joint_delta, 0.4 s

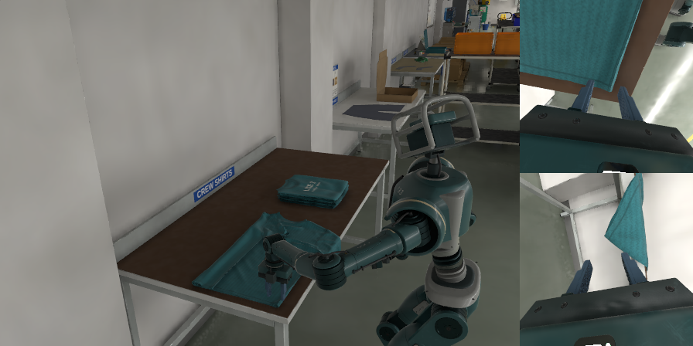R joints -33 34 -22 104 -140 -21 -111, 340 -199 728, 92 36 -16, 16 5 99, 53. L joints 75 56 -88 92 -99 80 -53, 482 314 844, 0 0 -100, -100 0 0, 44. Torso joints 378. Base. Camera -93 1490 1829, 43 -82 -37, -89 -45 -5

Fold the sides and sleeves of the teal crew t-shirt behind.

R591500378349471266540502 L495498498497497494499500
